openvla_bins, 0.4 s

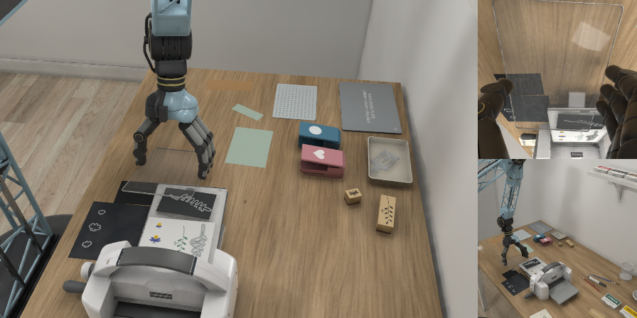R -152 4 1046, -4 90 44, 98 11 -14, 132, tips 0 -79 176, 30 77 179, 0 77 178, -30 76 178. Camera 1557, -1 -71 -70

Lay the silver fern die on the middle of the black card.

128 130 129 128 128 128 222 128 128 128 128 128 128 128 128 128 128 128 128
